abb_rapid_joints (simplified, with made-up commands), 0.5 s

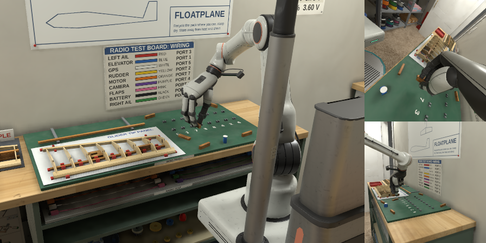R joints 16 14 103 7 97 -153, 513 3 82, 0 3 -100, -10 99 3, 6, tips 21 53 177, 34 81 178, 9 79 179, -14 59 84, -31 57 76. Torso joints 427. Camera -654 720 669, 80 -45 -40, -47 -88 4
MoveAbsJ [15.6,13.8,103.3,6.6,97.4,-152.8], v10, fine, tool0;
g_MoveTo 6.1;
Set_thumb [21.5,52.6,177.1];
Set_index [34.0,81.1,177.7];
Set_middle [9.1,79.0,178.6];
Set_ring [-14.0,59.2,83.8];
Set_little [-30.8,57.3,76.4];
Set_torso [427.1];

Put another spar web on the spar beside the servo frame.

MoveAbsJ [2.9,8.2,107.7,14.4,88.5,-138.0], v300, fine, tool0;
g_MoveTo 0.0;
Set_thumb [21.5,58.3,175.6];
Set_index [33.5,78.7,177.0];
Set_middle [8.9,75.5,177.2];
Set_ring [-14.2,59.5,83.5];
Set_little [-29.9,57.2,77.1];
